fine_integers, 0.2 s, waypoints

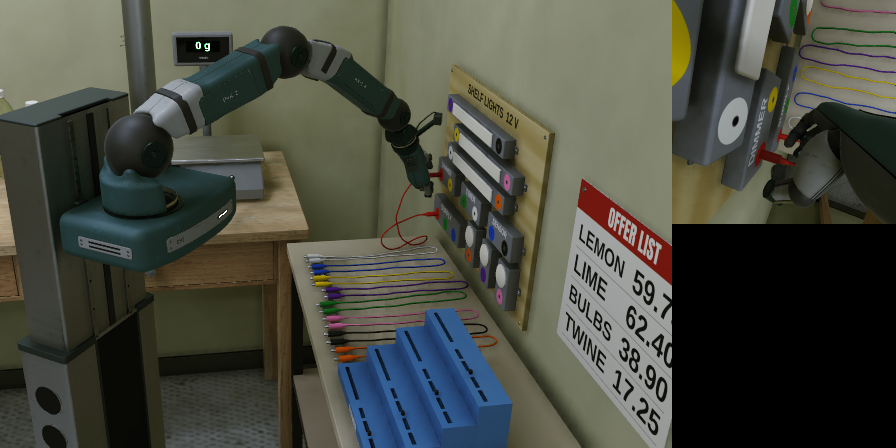R 372 714 200, 6 90 -43, 26 -43 -87, 16, tips 17 25 106, 17 69 108, 6 44 74. Base. Camera 879 -1002 854, -37 84 -41, 91 41 2
37232,71356,20042,-20080,-2201,-2298,1613,1666,2531,10626,1704,6910,10769,648,4379,7435,0,0,0

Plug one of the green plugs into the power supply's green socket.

35131,68641,21899,-20079,-2401,-2215,2034,1606,2240,10627,1647,7182,10764,648,4349,7390,1,0,-1
